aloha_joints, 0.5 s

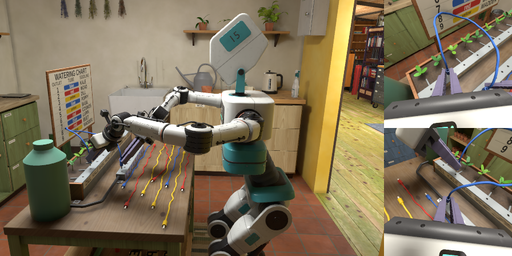R joints 98 3 -99 84 60 -51 58, 572 172 83, 57 45 -69, 63 -78 0, 12. L joints 97 53 -93 82 96 -47 -2, 682 246 121, 62 -38 -69, -52 -85 0, 11. Torso joints 235. Base. Camera 242 1375 570, 3 -96 -27, -100 -4 1
[1.692, 0.917, -1.624, 1.436, 1.669, -0.815, -0.037, 0.09, 1.710, 0.044, -1.729, 1.473, 1.054, -0.893, 1.012, 0.10, 0.235, 0.000, 0.000, 0.000]

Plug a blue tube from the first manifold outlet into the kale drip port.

[1.670, 0.921, -1.631, 1.449, 1.644, -0.786, -0.028, 0.00, 1.691, 0.045, -1.738, 1.473, 1.029, -0.884, 1.022, 0.00, 0.235, 0.000, 0.000, 0.000]
